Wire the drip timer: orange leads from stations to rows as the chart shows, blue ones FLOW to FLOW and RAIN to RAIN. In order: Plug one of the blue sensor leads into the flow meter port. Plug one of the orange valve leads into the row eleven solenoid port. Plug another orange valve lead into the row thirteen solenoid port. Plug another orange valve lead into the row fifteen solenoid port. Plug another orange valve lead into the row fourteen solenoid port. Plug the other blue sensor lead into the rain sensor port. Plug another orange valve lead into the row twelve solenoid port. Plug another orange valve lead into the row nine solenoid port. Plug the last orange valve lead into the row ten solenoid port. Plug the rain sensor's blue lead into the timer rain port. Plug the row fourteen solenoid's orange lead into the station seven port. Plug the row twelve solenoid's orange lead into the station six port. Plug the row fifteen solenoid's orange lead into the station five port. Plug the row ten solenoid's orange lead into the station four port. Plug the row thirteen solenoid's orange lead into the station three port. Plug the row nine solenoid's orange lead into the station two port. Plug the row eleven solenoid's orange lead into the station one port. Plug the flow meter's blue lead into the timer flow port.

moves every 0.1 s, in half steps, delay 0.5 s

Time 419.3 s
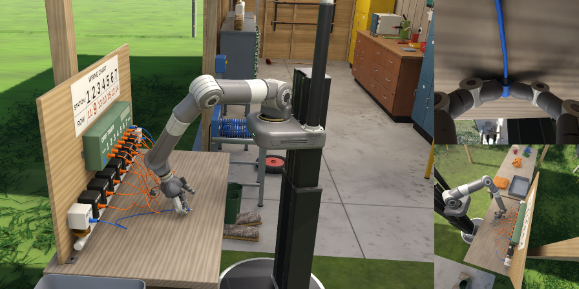C522 R472749666544590508499492600006t500483658i530616664m500513660r470611668e493605635

R477468496491542513500t500510494i500493504m500483489r500499500
R473470495491546516500i500497502r500503498
R471472494491548516500i500499500m500481488r500502498
R470472492494550516500t500513492i500501499m500478485r500499500
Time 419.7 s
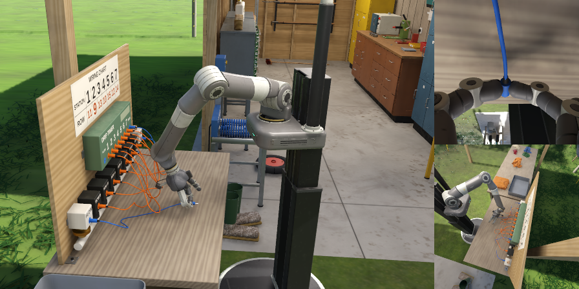C522 R478740666542591505503493600006t500483658i530607670m500512661r470603673e497596635

R468472494494550516500t500515490m500475482
R471472494494548516500t500517488i500499500m500472479r500496502e512458523
R472472492497548516500t500519487i500497501m500469476
R471472491497548516500t500521485m500467473
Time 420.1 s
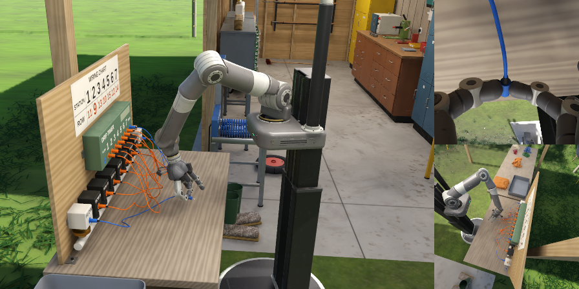C522 R473733664531594487534501594006t500483658i530599675m500512661r470600675e496584643

R471472491497548516500i500497501
R472472492498548514500r500499500
R472470489499550513500
R471472488499550513500
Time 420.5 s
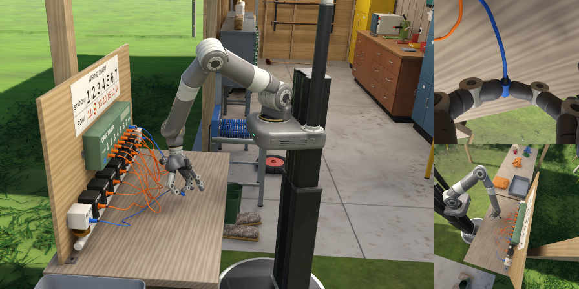C522 R466726662509596474569513572006t500483658i530598675m500512661r470598675e498572651

R471472488500548516500
R471472488500548516500
R471470488499550513500e542484473
R471472488499550513500e544490464
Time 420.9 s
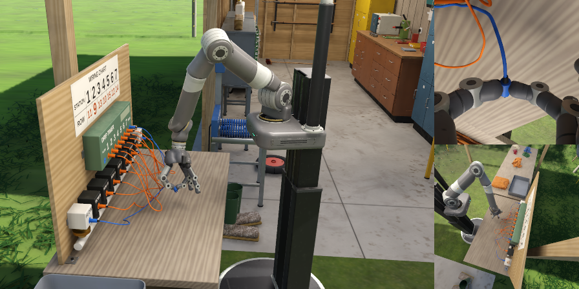C522 R459720660489596473588522542006t500483658i530595676m500512661r470595676e503564653

R469472487501550514500
R468472488504548514500
R466470487504548514500
R465470485503550515500
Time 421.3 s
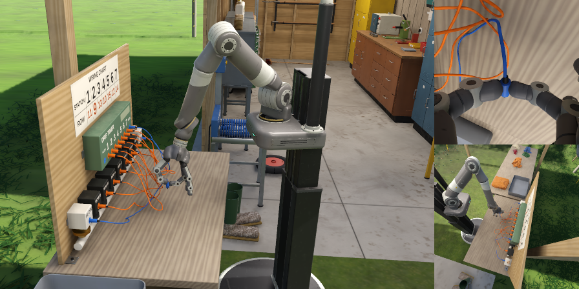C522 R452713658470593480594532506006t500483658i530595676m500512661r470595676e511559650

R468472485503550515500
R466472484505548515500
R463470484507548517500
R463470484507548517500
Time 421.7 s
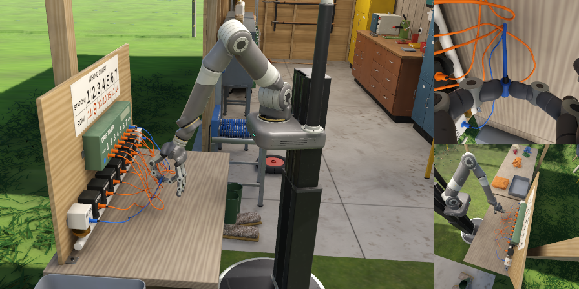C522 R445707656456590495587541472006t500483658i530595676m500512661r470595676e521558642

R463468484507550517500
R461468484508550518500
R461470484511548518500
R461470484512546516500
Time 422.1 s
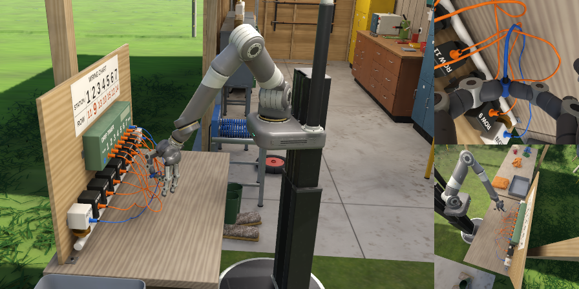C522 R438701653449585513569549447006t500483658i530595676m500512661r470595676e528561634

R458468485512546516500
R455470488514542515500
R448478492512534510500
R449486495508522507500e457560492
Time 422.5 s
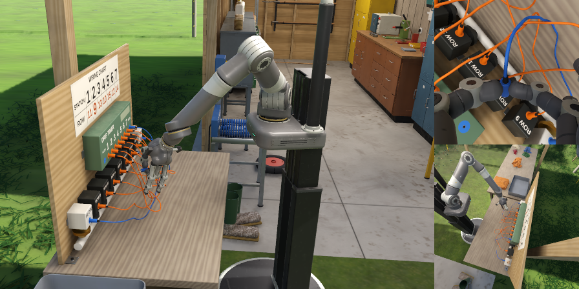C522 R429694650449576539534560427006t500483658i530595676m500512661r470595676e536574620

R456494502505510504500t500520486i500499500m500468475r500498501e466538500
R473498503t500517489i500496502m500472480r500495502e479518503
R487498502t500514491i500492503m500477484r500492503
Rt500510493i500494502m500482488r500494502
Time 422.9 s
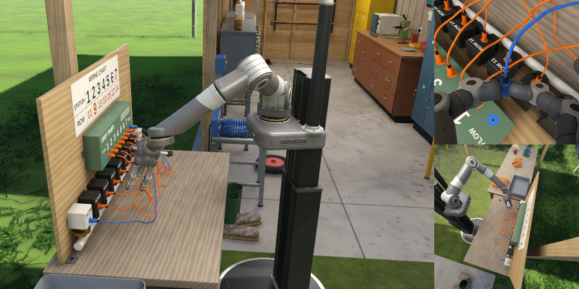C522 R421687648456567559505568427006t500483658i530595676m500512661r470595676e533585615

Rt500510494i500499500m500483489r500499500
Ri500504499r500503499
Ri500505498r500505498
hold
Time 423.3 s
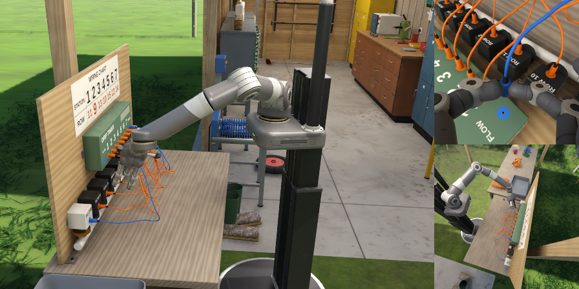C522 R412686647461564566495571430006t500483658i530593677m500512661r470594677e525594615

hold
Ri500502499r500502499
hold
hold
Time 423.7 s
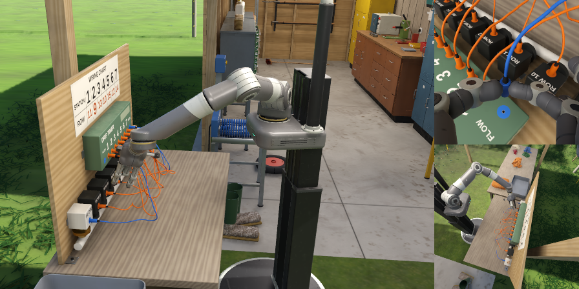C522 R411685647460563566496571430006t500483658i530590678m500512661r470590678e525594615

hold
hold
R489498498498504496500
R476496497498506493500
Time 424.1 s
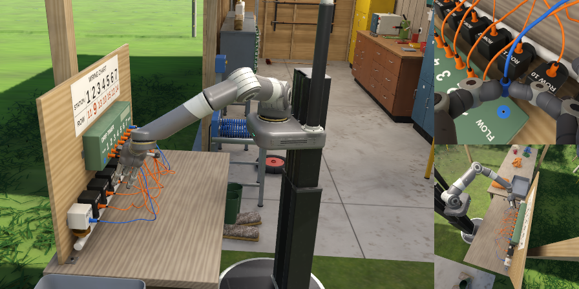C522 R411685647460564566496571429006t500483658i530593677m500512661r470593677e525594615

R463494500499506492500t500511493i500501500m500481488
R462494498501506493500t500510494m500483489
R466496500
R475500502
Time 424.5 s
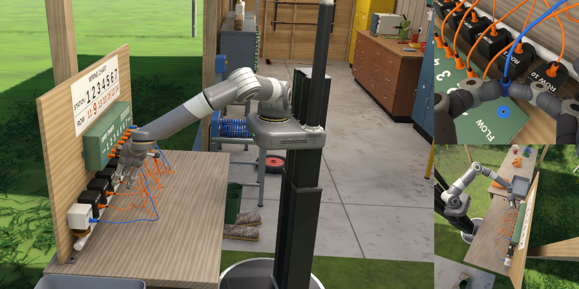C522 R411685647460564566496571429006t500483658i530594676m500512661r470594676e525594615

R486498501498500499500
hold
hold
hold
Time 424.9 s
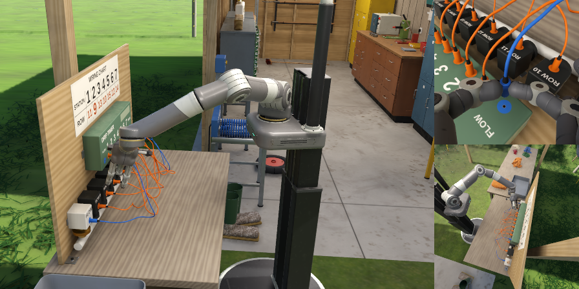C522 R404684647467566568496571430006t500483658i530595676m500512661r470594676e513598620

R494500500500500503500
R490500502
R487502502
R487500502
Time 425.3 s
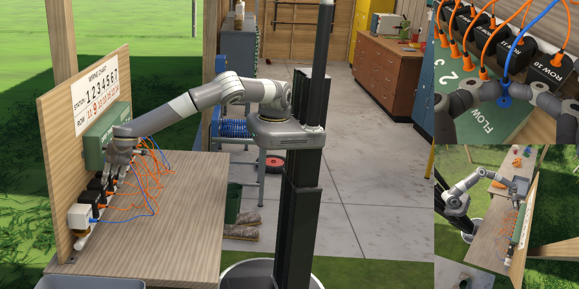C522 R401684647468566568497570429006t500483658i530595676m500512661r470594676e512599621

R489500501
R490498499
R494500500
R494500500
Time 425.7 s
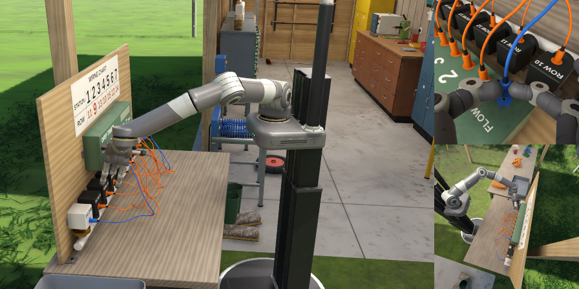C522 R400684647467566568496570429006t500483658i530595676m500512661r470594676e511600621

R494500500500498500500t500512492m500480487
R494500500t500514491m500477484
R494500500t500517489m500474481
R493500502t500519487m500471478
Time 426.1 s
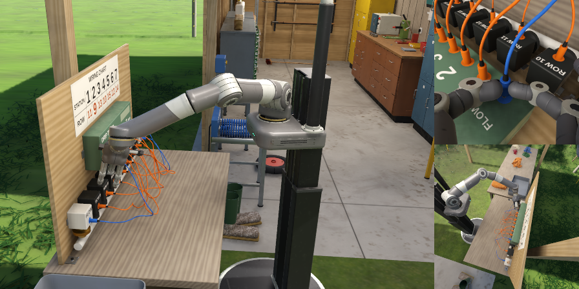C522 R398684647467566568496571429006t500483658i530595676m500512661r470594676e509601622

R493500499t500520485m500468475
R493500499t500521485m500467474
hold
R494500500
